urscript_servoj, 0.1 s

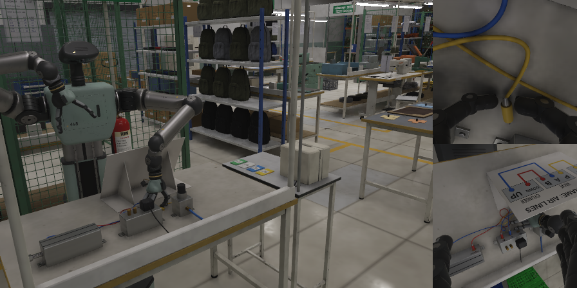R joints 138 47 -83 140 -60 47 118, 288 -62 420, 0 35 -94, 0 94 35, 126, tips 0 -75 145, 23 74 147, 0 74 147, -23 74 147. L joints 89 46 -119 117 -58 -22 87, 455 216 0, 17 -3 -98, -36 93 -9, 17, tips 0 19 127, 23 -103 129, 0 -15 130, -23 -99 132. Torso joints 740. Base. Camera 1862 -260 754, -84 47 -29, 49 87 -2
servoj([2.4110, 0.8172, -1.4569, 2.4391, -1.0534, 0.8227, 2.0604]) # right
rq_move(0) # right
set_thumb([0.000, -0.075, 0.145]) # right
set_index([0.023, 0.074, 0.147]) # right
set_middle([0.000, 0.074, 0.147]) # right
set_ring([-0.023, 0.074, 0.147]) # right
servoj([1.5504, 0.8097, -2.0724, 2.0389, -1.0049, -0.3868, 1.5239]) # left
rq_move(222) # left
set_thumb([0.000, 0.019, 0.127]) # left
set_index([0.023, -0.103, 0.129]) # left
set_middle([0.000, -0.015, 0.130]) # left
set_ring([-0.023, -0.099, 0.132]) # left
set_torso([0.740])
set_base([0.000, 0.000, 0.0000])

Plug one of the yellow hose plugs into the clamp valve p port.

servoj([2.4109, 0.8166, -1.4579, 2.4370, -1.0544, 0.8229, 2.0582]) # right
servoj([1.5418, 0.8113, -2.0743, 2.0342, -0.9893, -0.3912, 1.5151]) # left
rq_move(234) # left
set_thumb([0.000, 0.018, 0.129]) # left
set_index([0.023, -0.102, 0.129]) # left
set_middle([0.000, -0.010, 0.130]) # left
set_ring([-0.023, -0.103, 0.129]) # left
